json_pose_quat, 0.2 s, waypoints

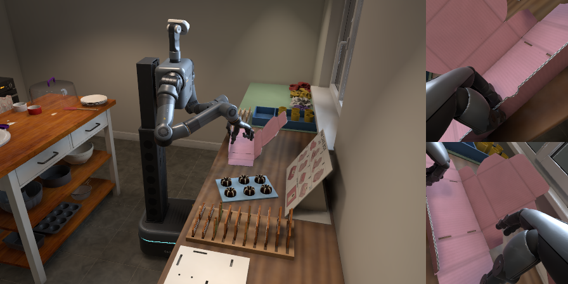R 461 -234 133, 0 -2 -100, 80 60 -1, 96, tips 17 -13 122, 29 107 123, 6 107 124, -13 40 67. L 400 8 51, -13 2 -99, -98 14 13, 0, tips 17 -37 123, 24 -51 124, 6 -50 124, -13 -48 120. Base. Camera 449 -1839 891, -8 90 -44, 99 10 2
{"right": {"position": [0.461, -0.234, 0.133], "rotation": [0.005, 0.449, 0.894, -0.007], "gripper": 0.096, "thumb": [0.017, -0.013, 0.122], "index": [0.029, 0.107, 0.123], "middle": [0.006, 0.107, 0.124], "ring": [-0.013, 0.040, 0.067]}, "left": {"position": [0.400, 0.008, 0.051], "rotation": [0.044, 0.654, -0.754, -0.049], "gripper": 0.000, "thumb": [0.017, -0.037, 0.123], "index": [0.024, -0.051, 0.124], "middle": [0.006, -0.050, 0.124], "ring": [-0.013, -0.048, 0.120]}, "base": [0.000, 0.000, 0.000]}

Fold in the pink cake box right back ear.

{"right": {"position": [0.483, -0.253, 0.121], "rotation": [0.005, 0.433, 0.901, -0.006], "thumb": [0.017, -0.013, 0.121], "index": [0.029, 0.106, 0.123], "middle": [0.006, 0.108, 0.125]}, "left": {"position": [0.400, 0.008, 0.049], "rotation": [0.045, 0.653, -0.754, -0.051], "thumb": [0.023, -0.073, 0.103], "index": [0.022, -0.030, 0.113], "middle": [0.006, -0.042, 0.119], "ring": [-0.013, -0.045, 0.119]}}
